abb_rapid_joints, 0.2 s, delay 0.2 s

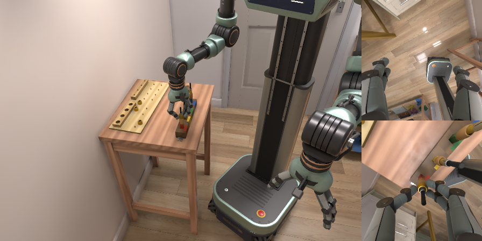R joints -11 4 102 4 -93 -161, 348 -252 114, -3 1 -100, -95 32 4, 16, tips 0 -18 145, 12 16 147, -12 15 147. L joints 22 15 86 15 -108 89, 524 335 253, 0 0 -100, 0 -100 0, 126, tips 0 75 145, 12 -74 147, -12 -74 147. Torso joints 922. Base. Camera 972 410 850, -52 -56 -65, -69 72 -6
T_ROB_R: MoveAbsJ [-11.1,3.6,102.3,4.3,-93.1,-160.7], vmax, fine, tool0;
T_ROB_R: g_MoveTo 16.4;
T_ROB_R: Set_thumb [0.0,-17.7,145.4];
T_ROB_R: Set_index [11.5,16.3,147.0];
T_ROB_R: Set_middle [-11.5,15.3,146.8];
T_ROB_L: MoveAbsJ [22.0,15.2,86.2,14.9,-108.4,89.0], vmax, fine, tool0;
T_ROB_L: g_MoveTo 126.1;
T_ROB_L: Set_thumb [0.0,75.1,145.4];
T_ROB_L: Set_index [11.5,-74.1,146.5];
T_ROB_L: Set_middle [-11.5,-74.1,146.5];
Set_torso [922.2];
Set_base [0.0,0.0,0.0];

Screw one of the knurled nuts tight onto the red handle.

T_ROB_R: MoveAbsJ [-11.6,4.9,102.6,6.6,-92.2,-122.5], vmax, fine, tool0;
T_ROB_R: g_MoveTo 0.0;
T_ROB_R: Set_thumb [0.0,-6.2,141.1];
T_ROB_R: Set_index [11.5,6.1,143.6];
T_ROB_R: Set_middle [-11.5,5.4,143.7];
Set_base [0.0,-0.1,0.0];
